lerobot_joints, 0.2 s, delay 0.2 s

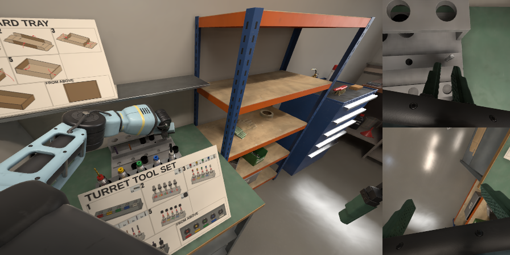R joints 91 62 -56 131 -76 111 -101, 319 -280 303, 0 1 -100, 17 99 1, 110. L joints 96 35 -111 57 -107 53 65, 666 397 77, 40 24 -88, 51 -86 0, 19. Torso joints 503. Base. Camera 115 30 604, 76 28 -58, 34 -94 0
{"right_j1.pos": 90.7, "right_j2.pos": 62.5, "right_j3.pos": -55.7, "right_j4.pos": 130.8, "right_j5.pos": -76.4, "right_j6.pos": 111.5, "right_j7.pos": -100.7, "right_grip.pos": 100, "left_j1.pos": 96.5, "left_j2.pos": 35.4, "left_j3.pos": -110.9, "left_j4.pos": 57.4, "left_j5.pos": -107.2, "left_j6.pos": 53.1, "left_j7.pos": 65.4, "left_grip.pos": 17, "t1.pos": 502.9, "forward.pos": 0.0, "left.pos": 0.0, "turn_left.pos": 0.0}

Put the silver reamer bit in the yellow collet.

{"right_j1.pos": 90.7, "right_j2.pos": 62.5, "right_j3.pos": -55.7, "right_j4.pos": 130.8, "right_j5.pos": -76.4, "right_j6.pos": 111.5, "right_j7.pos": -100.7, "right_grip.pos": 100, "left_j1.pos": 95.7, "left_j2.pos": 32.5, "left_j3.pos": -110.6, "left_j4.pos": 53.0, "left_j5.pos": -107.2, "left_j6.pos": 55.2, "left_j7.pos": 69.8, "left_grip.pos": 17, "t1.pos": 502.9, "forward.pos": 0.0, "left.pos": -0.2, "turn_left.pos": 0.0}
